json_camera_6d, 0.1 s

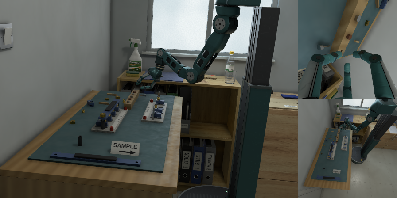R -55 -95 2048, -80 56 21, -58 -81 -5, 34, tips 0 -25 152, 22 13 153, -22 12 152. Base. Camera 1409, 5 -96 -27
{"arm": {"position": [-0.055, -0.095, 2.048], "rotation": [-0.140, 0.162, -0.977, -0.580, -0.813, -0.052], "gripper": 0.034, "thumb": [0.000, -0.025, 0.152], "index": [0.022, 0.013, 0.153], "middle": [-0.022, 0.012, 0.152]}, "base": [0.000, 0.000, 0.000]}

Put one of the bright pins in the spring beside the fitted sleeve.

{"arm": {"position": [-0.011, -0.081, 2.047], "rotation": [-0.066, 0.241, -0.968, -0.588, -0.793, -0.157], "gripper": 0.034, "thumb": [0.000, -0.025, 0.152], "index": [0.022, 0.012, 0.153], "middle": [-0.022, 0.012, 0.152]}, "base": [0.000, 0.000, 0.000]}
